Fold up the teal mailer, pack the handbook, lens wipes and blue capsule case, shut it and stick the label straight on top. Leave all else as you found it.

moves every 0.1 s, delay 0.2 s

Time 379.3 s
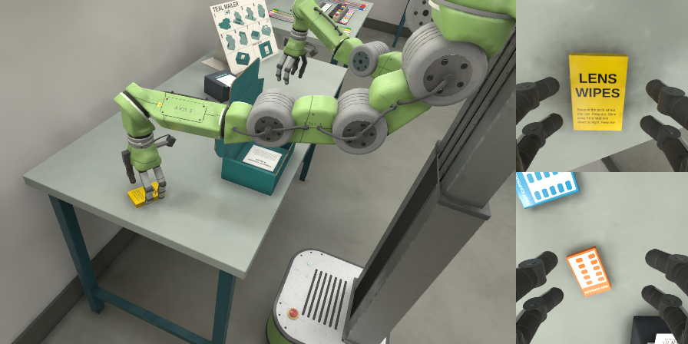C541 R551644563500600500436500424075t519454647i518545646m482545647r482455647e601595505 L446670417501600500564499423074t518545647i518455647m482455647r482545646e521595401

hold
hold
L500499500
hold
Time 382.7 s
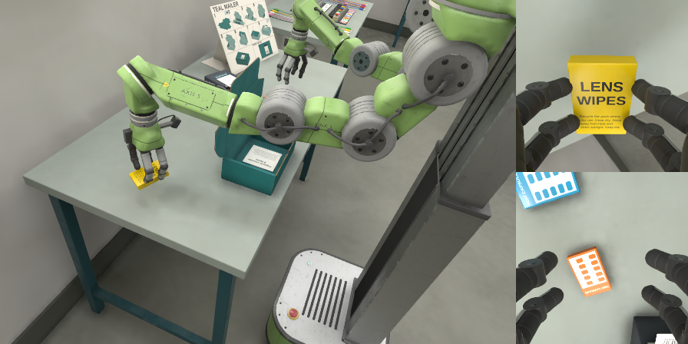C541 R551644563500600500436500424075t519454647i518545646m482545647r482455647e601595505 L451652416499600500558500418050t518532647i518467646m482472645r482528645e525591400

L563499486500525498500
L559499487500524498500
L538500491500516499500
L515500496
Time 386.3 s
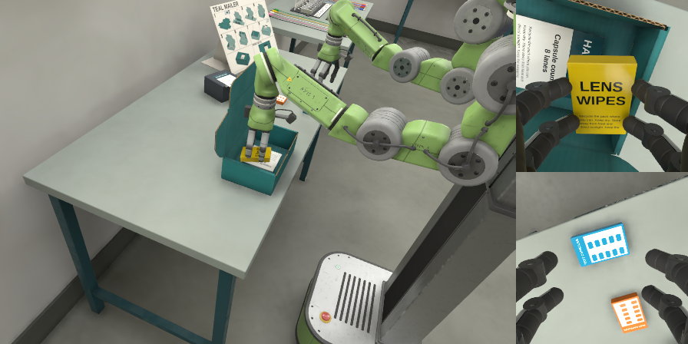C541 R583644562500600500436500423075t519454647i518545646m482545647r482455647e632595503 L520650450500600499484499401050t518532647i518467646m482472646r482528645e584600407

L526505554501513500500
L514518536501508500500
L500531516
L495540502
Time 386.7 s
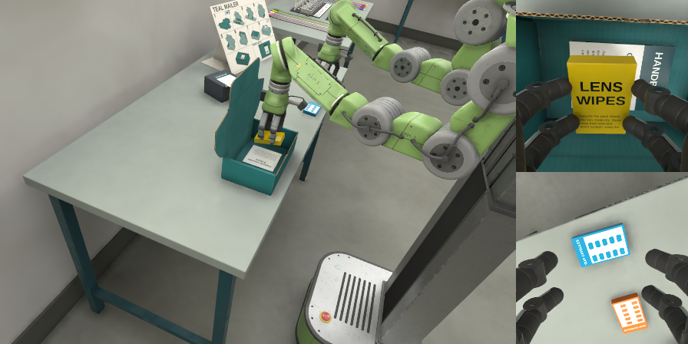C541 R584644562500600500436500424075t519454647i518545646m482545647r482455647e633595503 L531652474500600499466499406050t518532647i518467646m482472646r482528645e584599419

L496539498
L499532497
L500522498
L501513497t500495499i500509498m500509498
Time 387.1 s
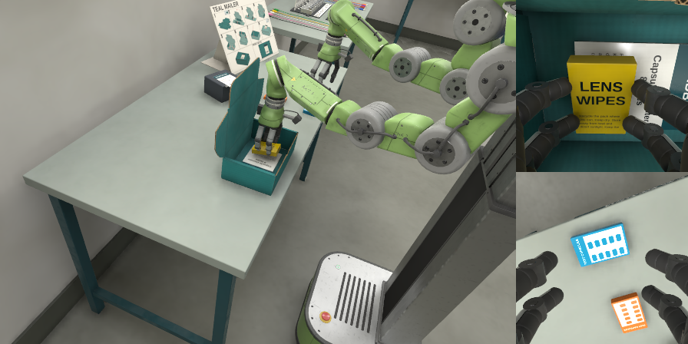C541 R583644561500600500436500423075t519454647i518545646m482545647r482455647e633595503 L529667477500600499465499406050t518532647i518467646m482472646r482528645e583604421

L501512496
hold
hold
L499501499500500500500
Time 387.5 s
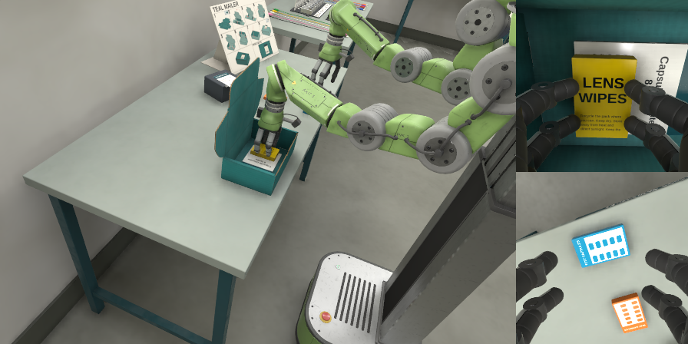C541 R584643561500600500436500424075t519454647i518545646m482545647r482455647e632595503 L529669477499600501465500406038t518526645i518473645m482473645r482529645e583605422

hold
L499501499
hold
hold
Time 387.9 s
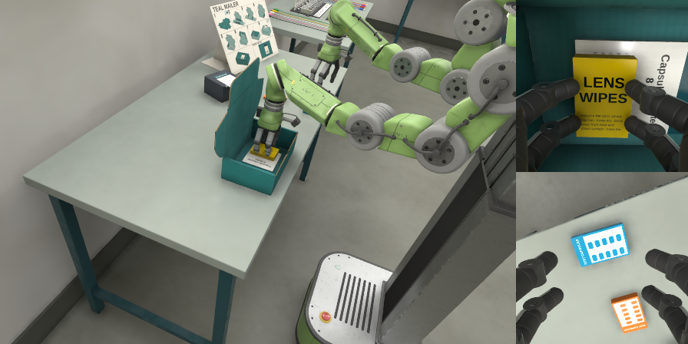C541 R583644562500600500436500423075t519454647i518545646m482545647r482455647e632595504 L529669478499600500465500406038t518527645i518473645m482473645r482529645e583605422

L501499499
hold
hold
hold
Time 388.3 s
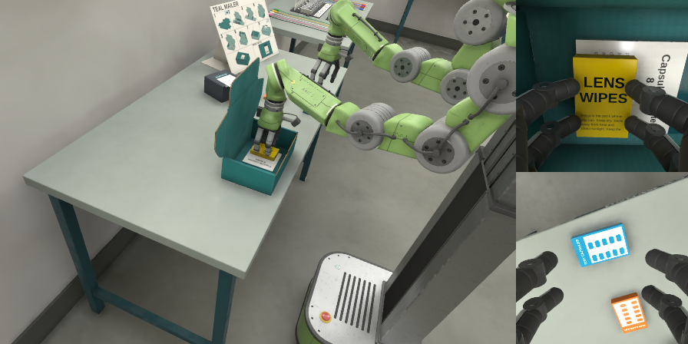C541 R584644561500600500436500424075t519454647i518545646m482545647r482455647e632595503 L529669478499600500465500406038t518527646i518473645m482473645r482529645e583605422

hold
Rm500501500r500499500 Lt500498499i500505499m500505499r500492499
Lt500505500i500497500m500497500r500501500
Lt500514501i500486501m500486501r500511501
Rt500499500 Lt500518501i500482501m500482501r500516501
hold
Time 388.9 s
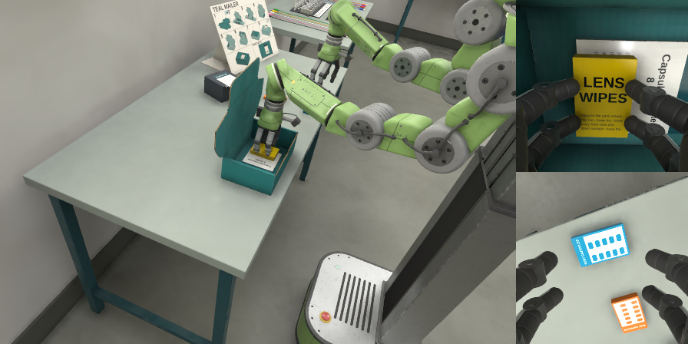C541 R584644562500600500436500424075t519454647i518545646m482546647r482454647e633595503 L529668478499600500465500406038t518527645i518473645m482473646r482529646e583605422

hold
hold
hold
R500500498500506500500 L501493497500500499500
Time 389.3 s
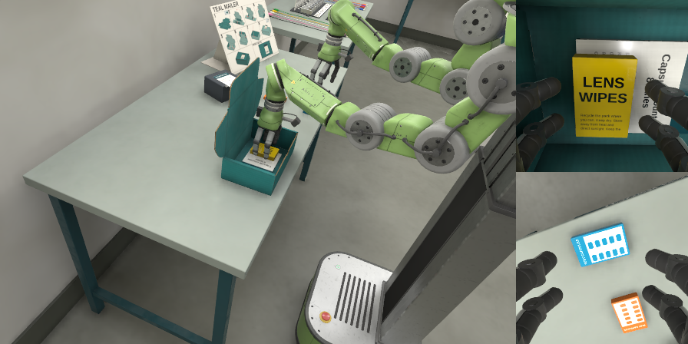C541 R584644562500600500436500423075t519454647i518545646m482546647r482454647e633595503 L529669478499600500465500406073t518545646i518456646m482456647r482544647e583605422

R499502498500517500500 L502481495
R498503497501526500500e499504500 L504467493
R498504496501530500500 L508455490
R498504496500530500500 L504457480499499500500
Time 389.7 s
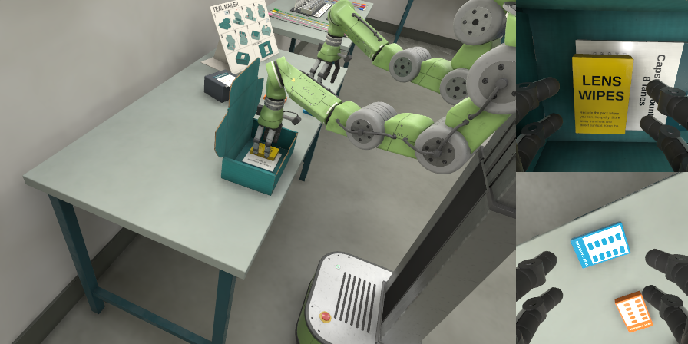C541 R583644561500600499428500431075t519454647i518545646m482546647r482454647e632595503 L529665477500600500465500406074t518545646i518455646m482455647r482545647e583604421

R498504496500530500500e498501500 L488472464499497499500
R497504497500530501500e498504500 L472487450500495499500
R496504497500530500500e498503500 L466494444500495499500
R496504497500530500500 L468496443500495500500
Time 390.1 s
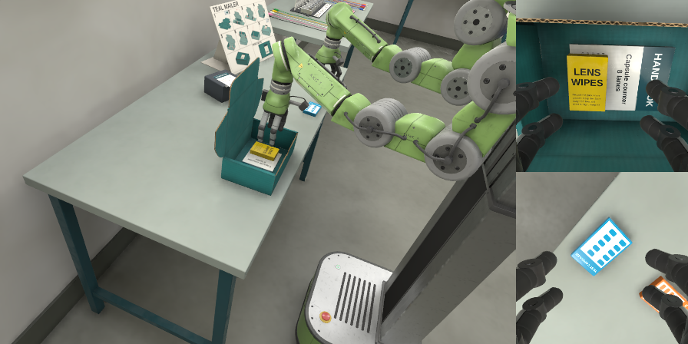C541 R582646560500600500405500467075t519454647i518545646m482546647r482454647e632596503 L529650469499600500466500406074t518545646i518455646m482455647r482545647e585599417

R497504496500530500500 L472496442499495500500
R499504497500531500500e499503499 L476496440499495500500e495499488
R499504497500530500500e499504499 L480495439499495500500e495502478
R499503497501525500500e499502499 L484496437500495500500e496503478
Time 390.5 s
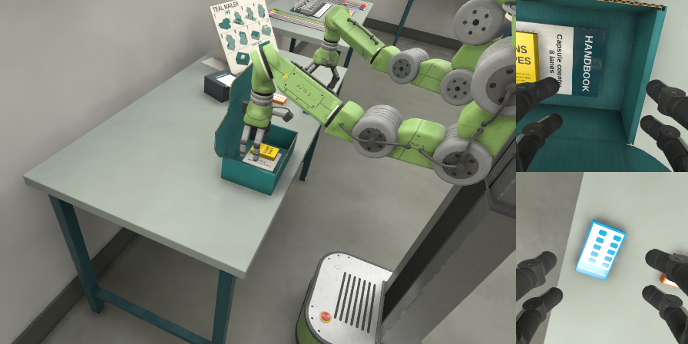C541 R580648560500600500401500511075t519454647i518545646m482546647r482454647e632596503 L515648446500600501474501404074t518545646i518455646m482455647r482545647e581600407

R499501498501513500500 L486495437500495501500e499502478
L490496437499495501500e500502479
R500500499500500501500 L493496436499495500500e500502479
R501499499 L497496436499495500500e501501479
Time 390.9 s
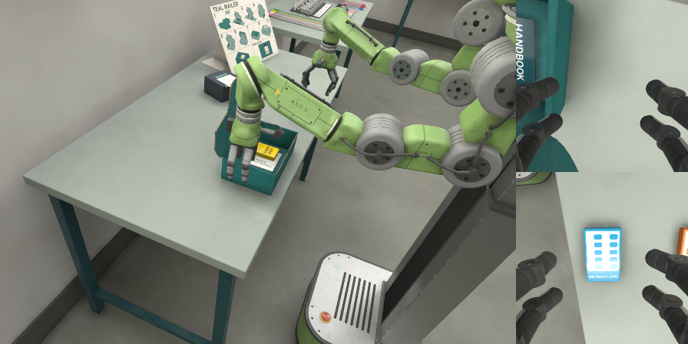C541 R580650559500600500410500543075t519454647i518545646m482546647r482454647e632597502 L508646421500600501480501402074t518545646i518455646m482455647r482545647e580600398

L501495436499495500500e503501479
R501499500 L505496436499495500500e504501480
L508496437499495500500e505501480
L508496448499495500500e504501484
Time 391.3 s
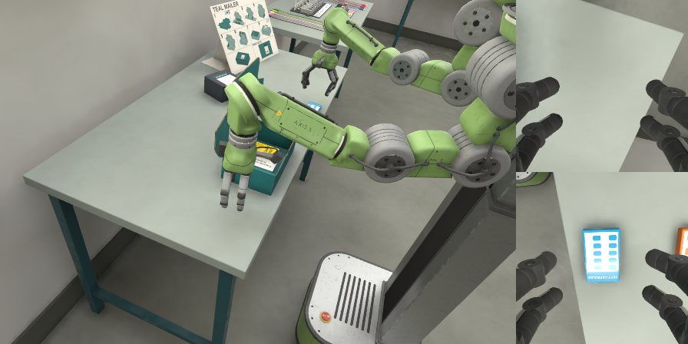C541 R580650559500600500410499543075t519454647i518545646m482546647r482454647e632597502 L506645394500600501487501401074t518545646i518455646m482455647r482545647e581601389

L505498472e502501492
L502499493e500501498
hold
hold
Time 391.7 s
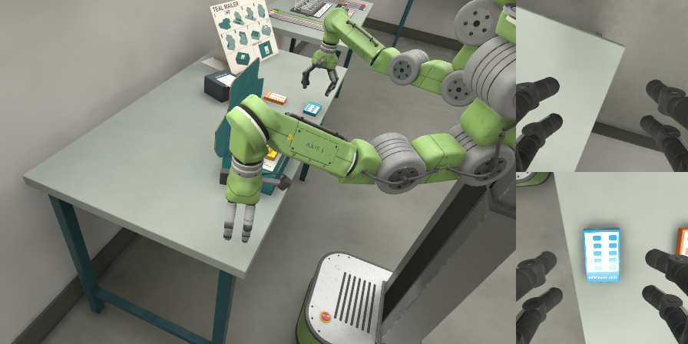C541 R580650559500600500410499543075t519454647i518545646m482546647r482454647e632597502 L508644373500600500494500400074t518545646i518455646m482455647r482545647e582601382

hold
hold
R502499499
hold
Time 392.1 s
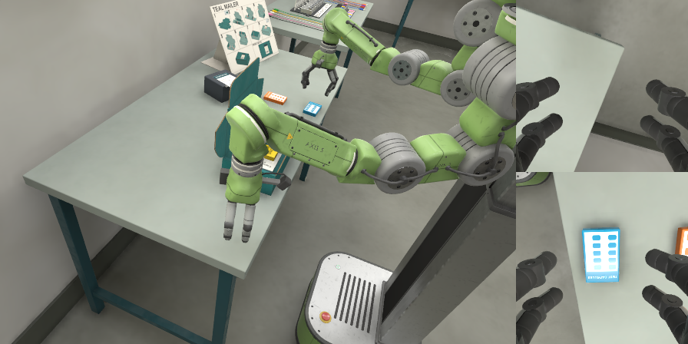C541 R579650559500600500410500543075t519454647i518545646m482546647r482454647e632597502 L508644374500600500494500400074t518545646i518455646m482455647r482545647e582601382

hold
hold
R504523508
R506545514
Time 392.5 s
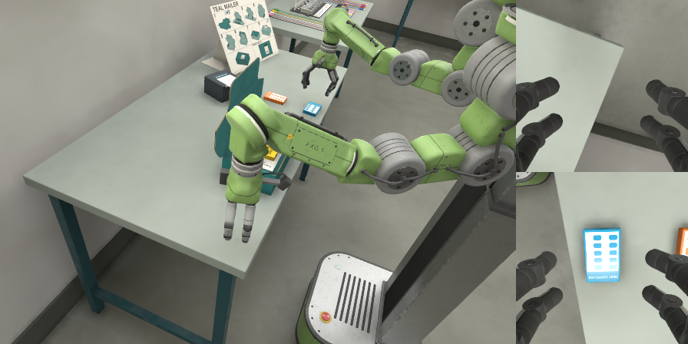C541 R580650559500600500410499543075t519454647i518545646m482546647r482454647e632597502 L508644374500600500494500400074t518545646i518455646m482455647r482545647e582601382

R505552513
R503544508
R502534503
R501524500
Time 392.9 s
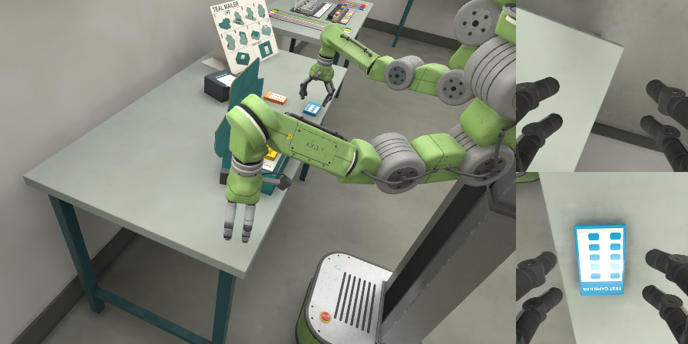C541 R581666563500600500410500543075t519454647i518545646m482546647r482454647e631603504 L508644374500600500494500400074t518545646i518455646m482455647r482545647e582601382

R501512499
hold
hold
R501499500500500500500
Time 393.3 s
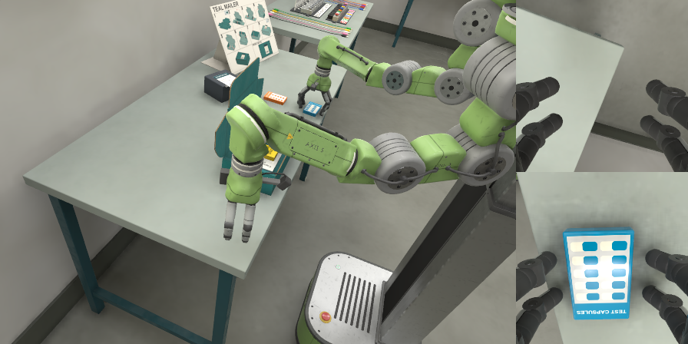C541 R581675563500600500410500543075t519454647i518545646m482546647r482454647e631607505 L508644374500600500494500400074t518545646i518455646m482455647r482545647e582601382

Rt500503500i500497500m500498500r500503500
Rt500505500i500495500m500495500r500505500
Ri500495500r500505500
Rt500505500i500495500m500495500r500505500
Rt500505500i500495500m500495500r500505500
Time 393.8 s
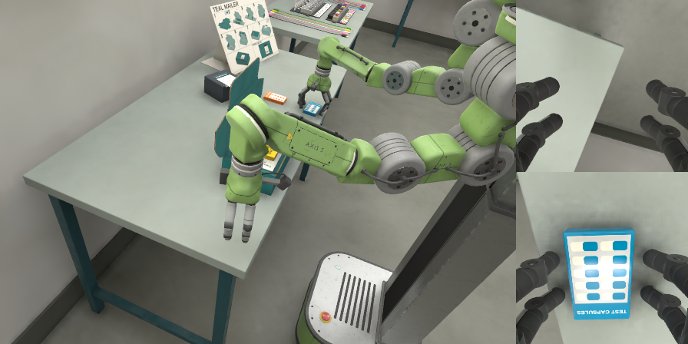C541 R581675564500600500410500543069t519457647i518542646m482543647r482457647e631607505 L508644374500600500494500400074t518545646i518455646m482455647r482545647e582601382

Rt500505500i500495500m500495500r500505500
Rt500505500i500495500m500495500r500505500
Rt500505500i500495500m500495500r500505500
Rt500505500i500495500m500495500r500505500
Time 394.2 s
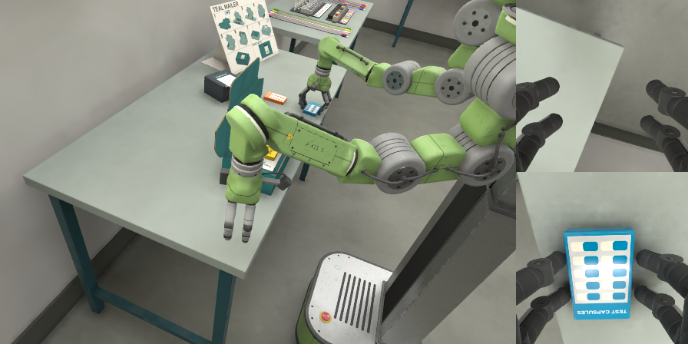C541 R581675563500600500410500543057t519463647i518537646m482537647r482463647e631607505 L508644374500600500494500400074t518545646i518455646m482455647r482545647e582601382

Rt500500499i500501500m500495500r500501500
Rt500503499i500495499m500495499r500505499
Rt500507499i500489498m500490498r500510498
Rt500511498i500485497m500486497r500515497
hold
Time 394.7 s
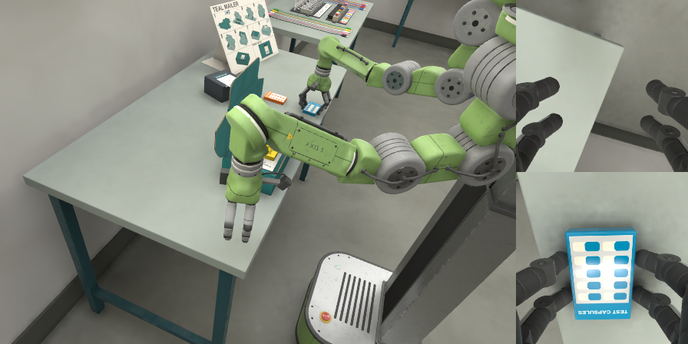C541 R581675564500600500410500543053t519465646i518535646m482534647r482465647e631607505 L508644374500600500494500400074t518545646i518455646m482455647r482545647e582601382

hold
R500479500
R500457500
R501444499
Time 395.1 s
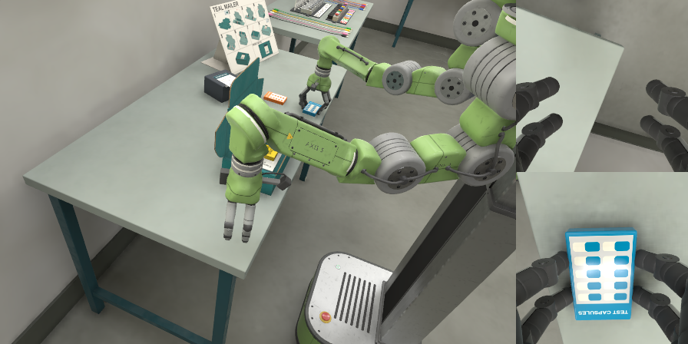C541 R582674563500600500410500543051t519467646i518534646m482534647r482466646e631607505 L508644374500600500494500400074t518545646i518455646m482455647r482545647e582601382

R499446495500498500500
R486459480500489500500
R472477461499480499500
R465491448499473499500
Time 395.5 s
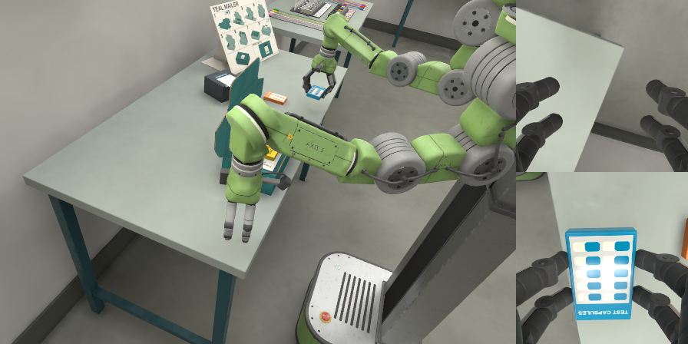C541 R580653562499600501409499541051t519467646i518534646m482534647r482466646e632599504 L508644374500600500494500400074t518545646i518455646m482455647r482545647e582601382

R465497443499471499500
R470499441500471500500
R473499439500470500500
R476500438499470500500
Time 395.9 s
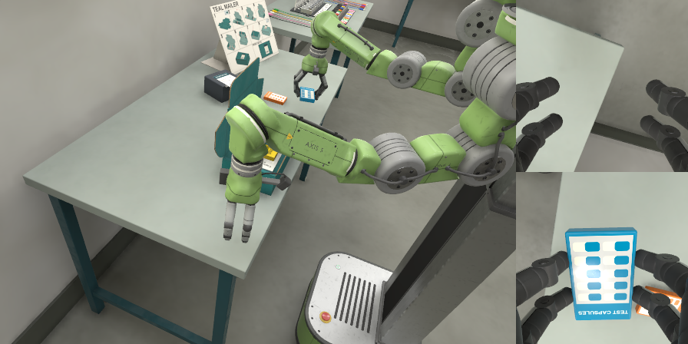C541 R566650541501600501400501504051t519467646i518534646m482534647r482466646e629597497 L508644374500600500494500400074t518545646i518455646m482455647r482545647e582601382

R475500438499470500500
R470500442499472501500
R463499446499474501500
R461500447499476500500
